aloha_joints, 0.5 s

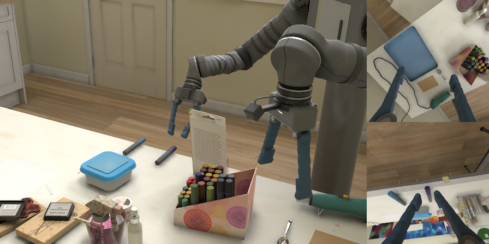R joints 30 34 -42 102 69 -74 15, 580 -104 60, 41 46 -79, -74 67 0, 36. L joints 80 65 -64 70 128 -131 56, 542 582 286, 0 0 -100, 10 -99 0, 124. Camera 943 1278 753, -24 -88 -42, -97 26 2
[1.399, 1.142, -1.120, 1.214, 2.234, -2.293, 0.972, 1.00, 0.525, 0.585, -0.741, 1.777, 1.207, -1.300, 0.261, 0.29]

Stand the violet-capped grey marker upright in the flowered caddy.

[1.399, 1.142, -1.120, 1.214, 2.234, -2.293, 0.973, 1.00, 0.526, 0.479, -0.753, 1.622, 1.137, -1.229, 0.169, 0.29]
